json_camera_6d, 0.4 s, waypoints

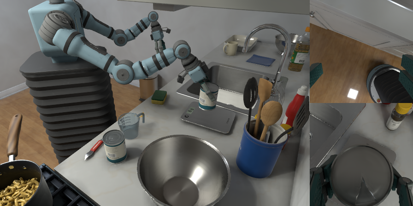R 237 -45 881, 59 69 42, -4 55 -83, 74. L 55 -326 1346, 29 88 38, -24 45 -86, 120. Camera 596, -2 -83 -55
{"right": {"position": [0.237, -0.045, 0.881], "rotation": [0.809, -0.470, -0.352, -0.043, 0.550, -0.834], "gripper": 0.074}, "left": {"position": [0.055, -0.326, 1.346], "rotation": [0.928, -0.158, -0.338, -0.238, 0.446, -0.863], "gripper": 0.120}}

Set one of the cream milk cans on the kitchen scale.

{"right": {"position": [0.254, -0.043, 0.876], "rotation": [0.801, -0.478, -0.361, -0.051, 0.547, -0.836], "gripper": 0.070}, "left": {"position": [0.055, -0.326, 1.345], "rotation": [0.928, -0.157, -0.337, -0.238, 0.445, -0.863], "gripper": 0.120}}
